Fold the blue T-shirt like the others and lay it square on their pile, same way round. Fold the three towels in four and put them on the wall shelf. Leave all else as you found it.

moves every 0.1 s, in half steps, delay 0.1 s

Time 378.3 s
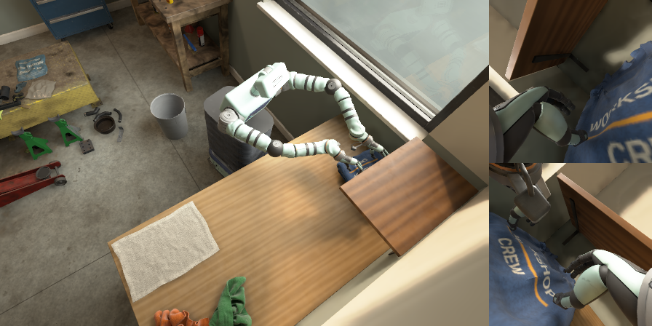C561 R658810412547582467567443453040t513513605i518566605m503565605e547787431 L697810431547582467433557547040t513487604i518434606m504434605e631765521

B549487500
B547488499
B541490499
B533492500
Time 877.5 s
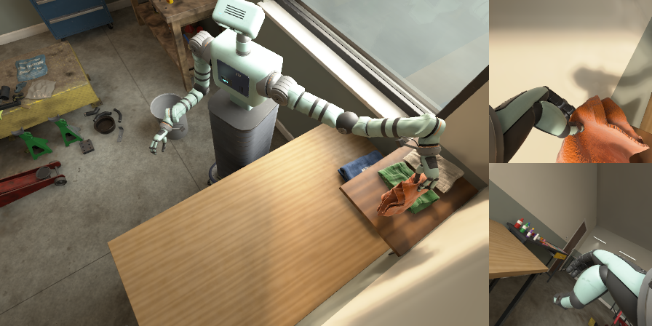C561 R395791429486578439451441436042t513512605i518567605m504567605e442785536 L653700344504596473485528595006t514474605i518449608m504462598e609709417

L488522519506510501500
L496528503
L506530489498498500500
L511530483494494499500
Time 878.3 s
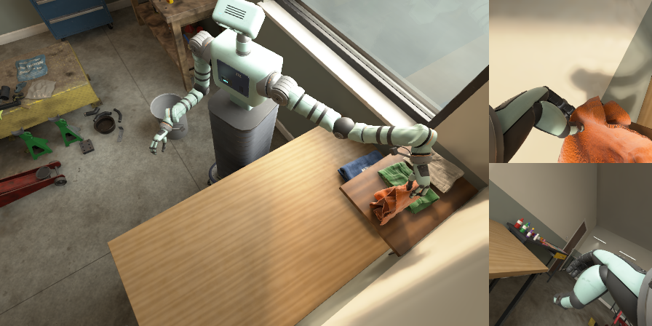C561 R395791429486578439451441436042t513512605i518567605m504567605e442785536 L655712342504596471486529595006t514474605i518449608m504462598e609718418

L514526479487488499500
L514526477489488496500
L514526477489488496500
L514526477487486497500
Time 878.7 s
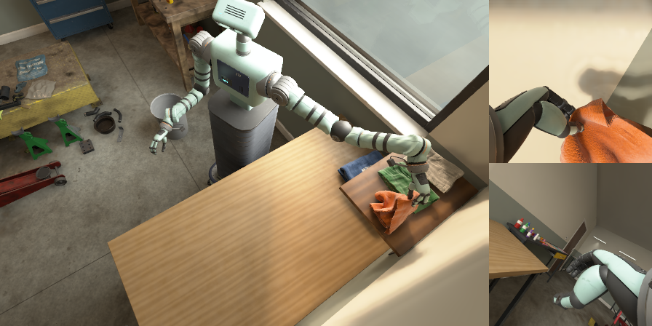C561 R395791429486578439451441436042t513512605i518567605m504567605e442785536 L659720335509593464478537590006t514474605i518449608m504462598e607723417

L514524477485486495500
L514524477485484495500
L516522476485484495500
L515520474484484493500
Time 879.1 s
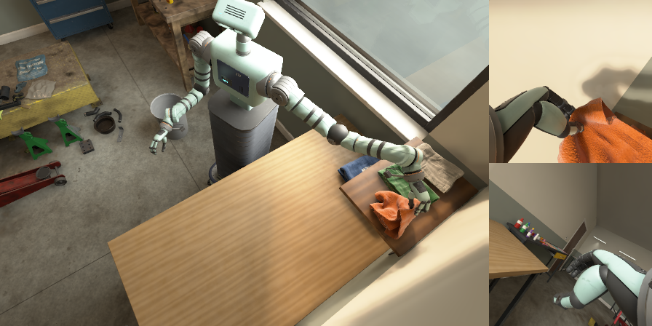C561 R395791429486578439451441436042t513512605i518567605m504567605e442785536 L663726329517588455469547582006t513474605i518449608m504461598e605729417

L517518472484482491500
L518516470484480491500
L517510472484482491500
L507504484489490494500
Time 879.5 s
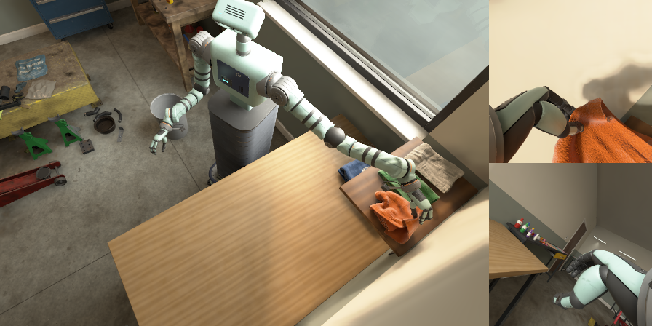C561 R395791429486578439451441436042t513512605i518567605m504567605e442785536 L667731322528581449462559571006t513474605i518449608m504461598e603732415

L500498498
hold
L499496504
hold
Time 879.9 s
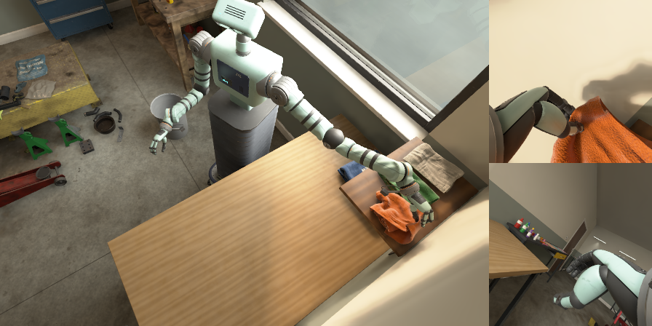C561 R395791429486578439451441436042t513512605i518567605m504567605e442785536 L668731321531579447461562568006t513474605i518449608m504461598e602733414

hold
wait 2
L502480498498500498500
L505466493
L505460493496500499500
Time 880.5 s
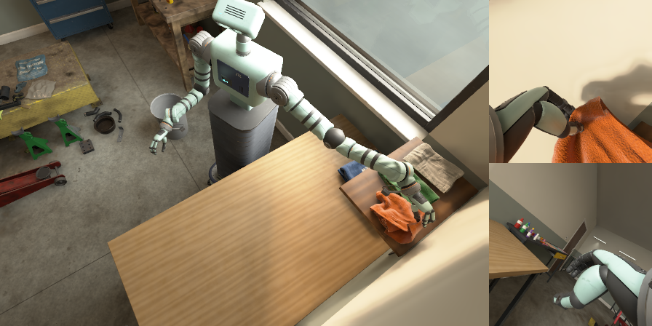C561 R395791429486578439451441436042t513512605i518567605m504567605e442785536 L669729320531578446461562568006t513474605i518449608m504461598e602732413

L505460493495500497500
L503460495
L500460498498498498500
L500458500
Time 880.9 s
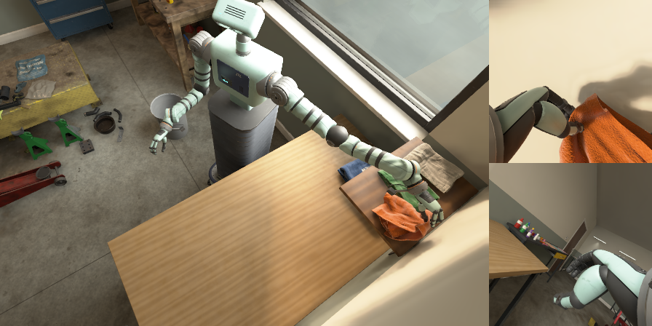C561 R395791429486578439451441436042t513512605i518567605m504567605e442785536 L670721318532577444462564566006t513474605i518449608m504461598e602724411

L498458502498500498500
L498458502
L498462500
L498474502
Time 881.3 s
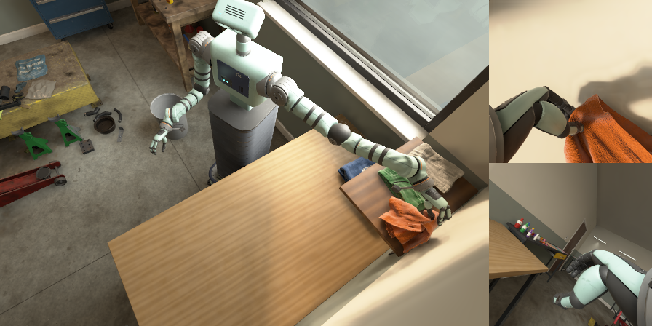C561 R395791429486578439451441436042t513512605i518567605m504567605e442785536 L670713318533576443462565566006t513474605i518449608m504461598e603719410

hold
hold
L498496502
hold
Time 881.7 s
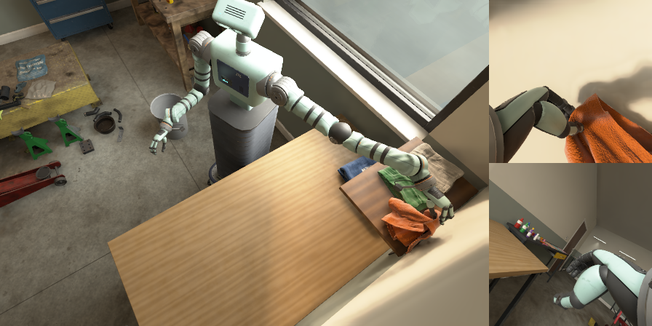C561 R395791429486578439451441436042t513512605i518567605m504567605e442785536 L670711318533576444462565566006t513474605i518449608m504461598e603717410

hold
hold
hold
hold
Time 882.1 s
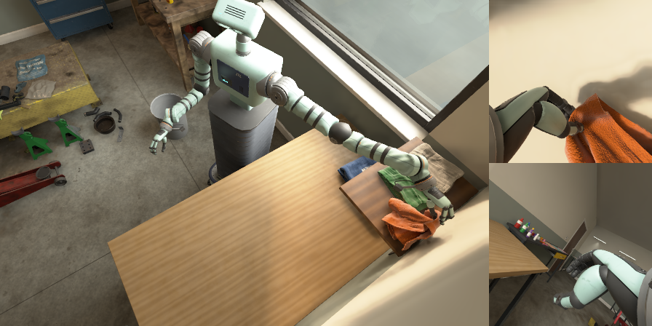C561 R395791429486578439451441436042t513512605i518567605m504567605e442785536 L670711317533576443462565565006t513474605i518449608m504461598e603717410

hold
hold
hold
hold
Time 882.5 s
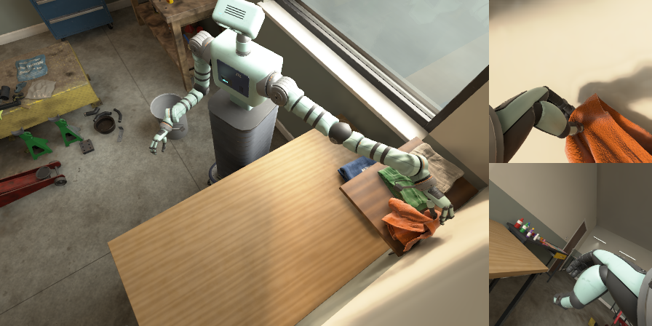C561 R395791429486578439451441436042t513512605i518567605m504567605e442785536 L670711317533576443462565566006t513474605i518449608m504461598e603717410

hold
hold
hold
hold
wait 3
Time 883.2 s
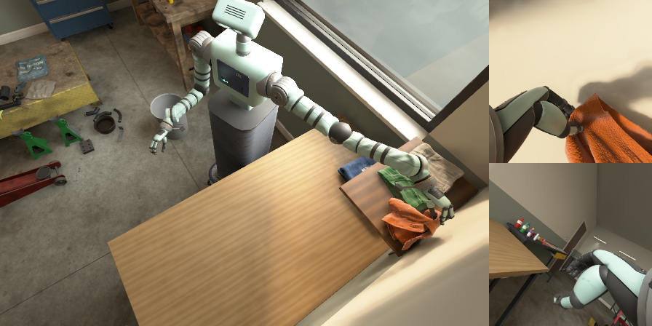C561 R395791429486578439451441436042t513512605i518567605m504567605e442785536 L670711317533576443462565566006t513474605i518449608m504461598e603717410

hold
L491484508500502500500
L488472511502502502500
L486470511504502501500
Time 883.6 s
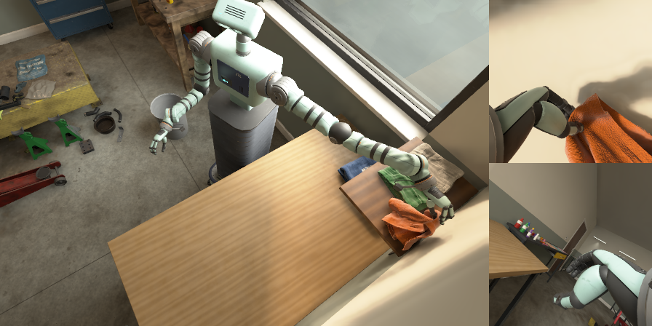C561 R395791429486578439451441436042t513512605i518567605m504567605e442785536 L670710318533576443463565566006t513474605i518449608m504461598e603717410

L486468511502502502500
L486468511502504502500
L486468511502504502500
L480470514503504504500
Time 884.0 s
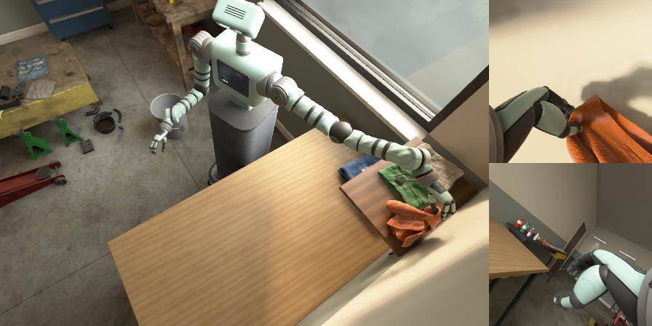C561 R395791429486578439451441436042t513512605i518567605m504567605e442785536 L667704320530577445463563568006t513474605i518449608m504461598e603715410

L475472515505504503500
L466474515504506501500
L460474516502508502500
L459474517502508502500
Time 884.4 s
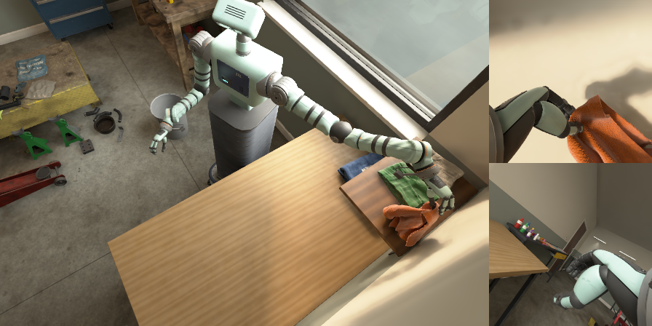C561 R395791429486578439451441436042t513512605i518567605m504567605e442785536 L662699322527580446464561571006t513474605i518449608m504461598e603716410

L459474517504508501500
L459476517504508501500
L459476517502508502500
L459476519503508504500
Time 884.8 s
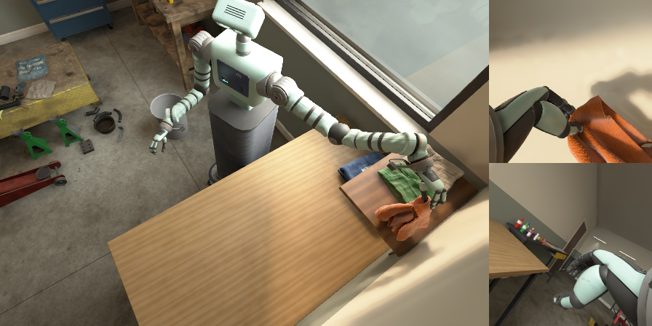C561 R395791429486578439451441436042t513512605i518567605m504567605e442785536 L653694326524581446468559575006t513474605i518449608m504462598e603719410

L459476517505508503500
L452482516504508501500
L444490516504510501500
L440496516504510501500
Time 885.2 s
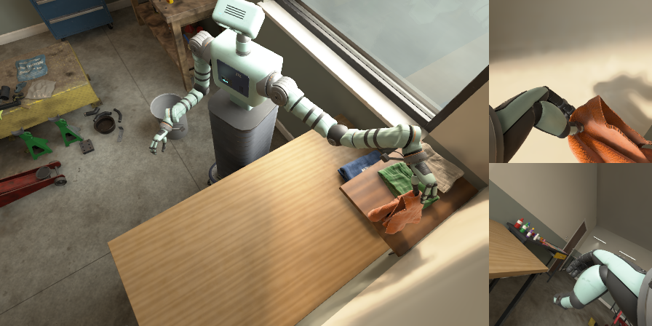C561 R395791429486578439451441436042t513512605i518567605m504567605e442785536 L643690329520583447472556578006t514474605i518449608m504462598e602721410

L436498515506510501500
L436498515507512503500
L436498515505512503500
L436500515504510501500
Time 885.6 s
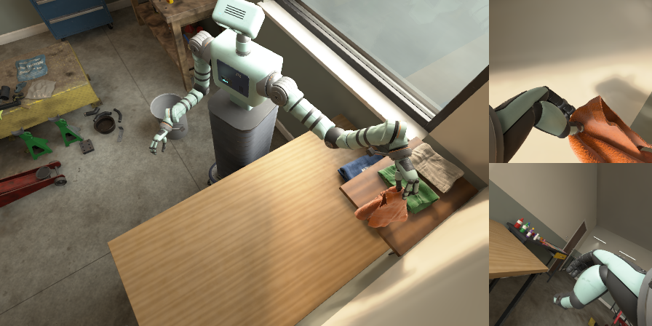C561 R395791429486578439451441436042t513512605i518567605m504567605e442785536 L630690332515585449478553582006t514474605i518449608m504462598e600725409

L436500515506510501500
L436498515507512503500
L435498513505512503500
L436500515505510503500
